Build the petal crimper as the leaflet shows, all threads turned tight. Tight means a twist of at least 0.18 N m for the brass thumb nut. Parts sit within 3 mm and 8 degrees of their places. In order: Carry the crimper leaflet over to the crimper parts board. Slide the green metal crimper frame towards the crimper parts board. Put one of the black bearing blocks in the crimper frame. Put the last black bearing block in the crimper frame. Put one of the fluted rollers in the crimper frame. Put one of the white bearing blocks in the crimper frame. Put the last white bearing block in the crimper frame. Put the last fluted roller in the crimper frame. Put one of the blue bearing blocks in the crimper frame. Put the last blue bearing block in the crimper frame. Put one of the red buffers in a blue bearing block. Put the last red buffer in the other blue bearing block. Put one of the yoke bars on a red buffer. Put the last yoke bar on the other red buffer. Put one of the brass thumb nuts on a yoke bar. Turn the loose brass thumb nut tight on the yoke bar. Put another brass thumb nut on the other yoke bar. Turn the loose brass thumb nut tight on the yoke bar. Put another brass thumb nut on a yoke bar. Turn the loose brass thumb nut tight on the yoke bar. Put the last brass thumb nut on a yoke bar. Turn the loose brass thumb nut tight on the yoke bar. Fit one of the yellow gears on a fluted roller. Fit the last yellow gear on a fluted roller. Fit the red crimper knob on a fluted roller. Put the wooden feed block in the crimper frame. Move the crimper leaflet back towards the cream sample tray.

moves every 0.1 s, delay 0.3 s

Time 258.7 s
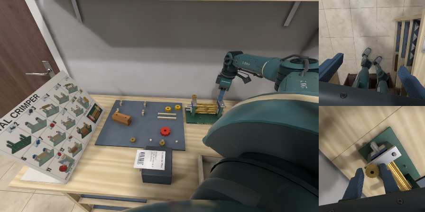C541 R581619403500600499465500406033e588546330 L383576234500600500531500595110e384535161 E458541

R500500500500444500500
R500500500500444500500
R500500500500445500500
R500500500500444500500
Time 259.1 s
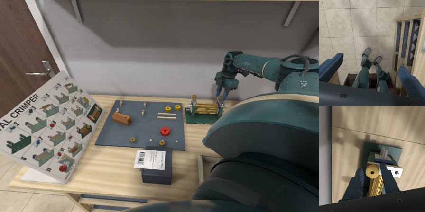C541 R581619402500600500545499411033e588546330 L383576234500600500531500595110e384535161 E458541

R500500500501444500500
R500500500501445500500
R500500500500445500500
R500500500500444500500
